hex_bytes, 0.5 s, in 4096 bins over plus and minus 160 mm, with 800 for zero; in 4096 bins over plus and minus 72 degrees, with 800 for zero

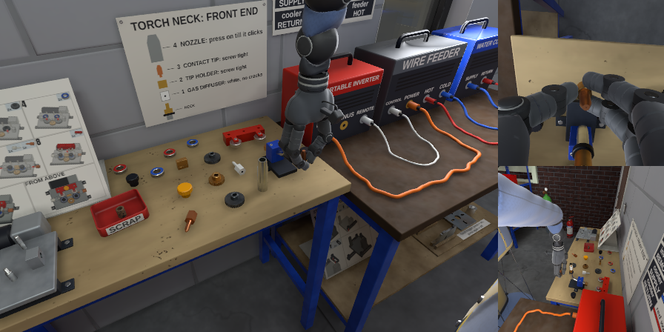R 121 411 569, 0 100 0, -89 0 -46, 4, tips 0 -14 176, 15 11 177, -15 13 178. Base. Camera 1320, -2 60 80, 100 3 0

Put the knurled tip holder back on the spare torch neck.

7FB7FB63A7FA8042E9FFF800800800800800800800800800800800800
